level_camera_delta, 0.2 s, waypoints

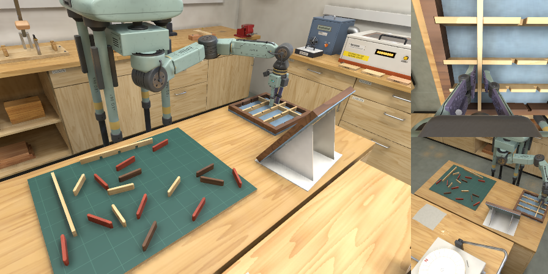R 358 515 1119, 0 100 0, -77 0 -64, 15. Base. Camera 548, 2 55 84, 100 -4 0

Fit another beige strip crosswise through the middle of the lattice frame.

R500498500500500500507 B500500500
